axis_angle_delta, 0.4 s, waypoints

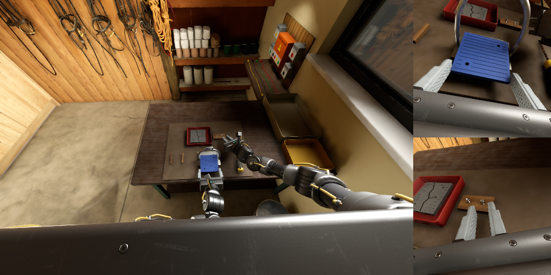R 636 -148 55, 83 33 -46, 37 -93 -1, 21. L 420 -33 52, 88 2 -47, 2 -100 -1, 101. Base. Head -2 55. Camera 122 -3 818, 57 -2 -82, -4 -100 0

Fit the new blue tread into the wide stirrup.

right position: 0.0 0.1 0.0; rotation: -0.21 -0.97 -0.13 0.4
left position: 0.2 0.0 0.0; rotation: -0.95 -0.29 -0.12 0.6; gripper: 9.1
base: 0.0 0.0 0.0
